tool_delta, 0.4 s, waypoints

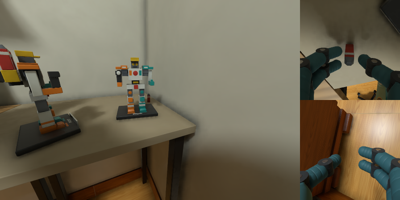R 172 662 -373, -17 78 -60, -57 42 71, 25, tips 0 -22 145, 12 21 147, -12 21 147. L -389 118 173, 0 98 -21, 100 0 -2, 24, tips 0 21 145, 12 -20 147, -12 -20 147. Base. Head 16 17. Camera 937, 0 29 96, 100 0 0

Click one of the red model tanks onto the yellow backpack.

R500500500500500500501t500501500i500500500m500500500 L500500502500500500491t500495500i500505500m500505500 B500500500 E500500
